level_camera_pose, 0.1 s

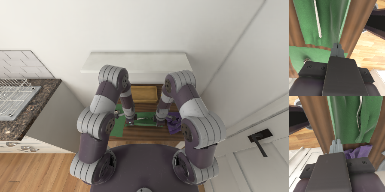R 105 764 319, -2 100 -3, -1 3 100, 2. L -96 759 327, 0 100 -6, 0 -6 -100, 2. Base. Head 0 52. Camera 836, 0 79 61, 100 0 0
R526691330498600497499503600002 L476690332500600494500494400002 B500500500 E500500

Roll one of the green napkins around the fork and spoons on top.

R526691330498600496499504600003 L476690332500600494499494400003
